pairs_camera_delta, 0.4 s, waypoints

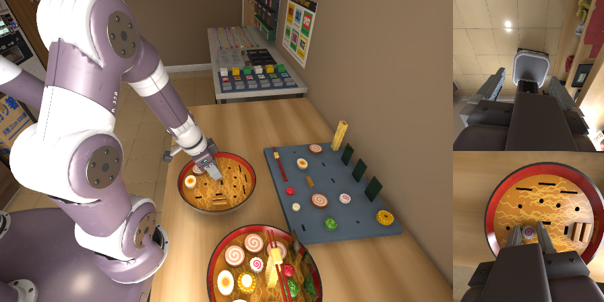R -36 62 697, 36 60 71, 35 62 -70, 34. L -424 52 735, 3 75 67, 100 4 -9, 94. Base. Camera 594, -3 -74 -67

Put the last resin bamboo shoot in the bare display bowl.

R: position x=+4 y=-18 z=-17 rotation rx=+0.0 ry=+0.2 rz=+0.2 | L: position x=+0 y=+0 z=+0 rotation rx=+0.0 ry=+0.0 rz=+0.0 | base forward=+0 left=+0 turn_left=+0.0
